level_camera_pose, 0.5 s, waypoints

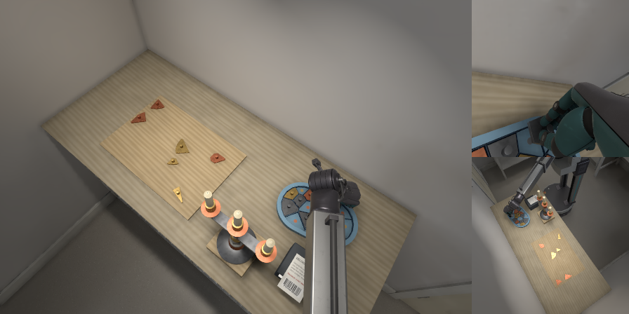R 354 888 340, 0 100 1, 99 0 15, 5, tips 15 36 122, 24 54 121, 6 59 123, -8 30 72, -17 31 65. Base. Camera 971, 1 87 49, 100 -1 0
R588722335500600501599500515005t500500500i500500500m500500500r500500500l500500500 B500500500

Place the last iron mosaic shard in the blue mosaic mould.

R588727334500600501599500512000t501503499i500499500m500497499r500500499l500500501
